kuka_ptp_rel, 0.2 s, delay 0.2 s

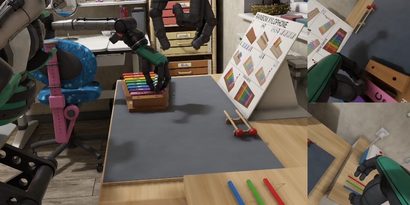R joints 126 70 -64 118 86 -98 46, 505 -261 299, 0 0 -100, 100 0 0, 36, tips 15 21 124, 24 73 125, 6 72 125, -10 40 66, -21 39 60. L joints 115 99 -94 128 90 -53 -1, 479 314 67, 0 0 -100, -87 50 0, 6, tips 15 -36 124, 24 -56 125, 5 -59 125, -10 -43 56, -22 -42 51. Torso joints 85. Camera 434 -939 403, 3 96 -29, 100 -4 -5

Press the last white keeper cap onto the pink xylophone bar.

L: PTP_REL {A1 0.01, A2 -0.06, A3 0.04, A4 0.01, A5 -0.02, A6 -0.05, A7 0.09}
L: GRIP(20.9)
L: SET_thumb({thumb_x -0.1, thumb_y 5.1, thumb_z 0.0})
L: SET_index({index_x -0.1, index_y -6.6, index_z 0.1})
L: SET_middle({middle_x 1.0, middle_y -4.9, middle_z 0.0})
L: SET_ring({ring_x 0.2, ring_y 0.7, ring_z 3.4})
L: SET_little({little_x -0.4, little_y 1.0, little_z 3.0})
